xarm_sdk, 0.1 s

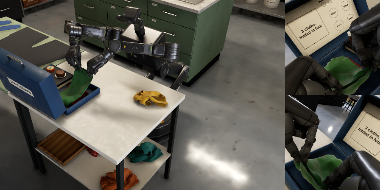R 633 -84 125, 5 29 -96, 90 40 17, 0, tips 15 37 125, 26 48 125, 6 49 126, -10 43 56, -22 42 51. L 630 9 126, 9 -30 -95, -95 25 -17, 0, tips 18 -42 125, 26 -51 126, 4 -49 125, -10 -43 55, -22 -42 51. Base. Camera 1582 1038 1044, -65 -45 -61, -59 81 3
right.set_servo_cartesian([632.9, -84.0, 124.6, 169.9, -13.9, 116.3])
right.set_gripper_position(0)
right.move_thumb(15.2, 36.7, 125.3)
right.move_index(25.5, 47.6, 124.9)
right.move_middle(6.0, 48.5, 126.1)
right.move_ring(-10.4, 42.7, 56.0)
right.move_little(-21.7, 41.5, 51.0)
left.set_servo_cartesian([629.9, 8.8, 126.0, -169.6, -15.0, -107.7])
left.set_gripper_position(0)
left.move_thumb(18.0, -41.6, 125.0)
left.move_index(26.0, -50.8, 125.9)
left.move_middle(3.8, -48.7, 125.1)
left.move_ring(-10.0, -43.5, 55.4)
left.move_little(-22.0, -41.9, 50.8)
base.move(0.0, 0.0, 0.0)

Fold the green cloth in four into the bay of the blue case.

right.set_servo_cartesian([617.0, -84.6, 117.3, 172.2, -14.0, 116.2])
right.set_gripper_position(2)
right.move_thumb(17.4, 62.6, 114.7)
right.move_index(20.6, 37.6, 120.8)
right.move_middle(4.8, 36.2, 118.8)
right.move_ring(-10.7, 43.0, 55.8)
right.move_little(-21.3, 41.5, 51.0)
left.set_servo_cartesian([613.9, 10.2, 117.7, -171.8, -14.7, -106.7])
left.move_thumb(17.7, -65.8, 114.3)
left.move_index(19.9, -37.2, 120.4)
left.move_middle(5.1, -39.9, 120.1)
left.move_ring(-10.1, -43.7, 55.1)
left.move_little(-21.3, -41.1, 51.5)
base.move(-0.1, 0.0, 0.0)
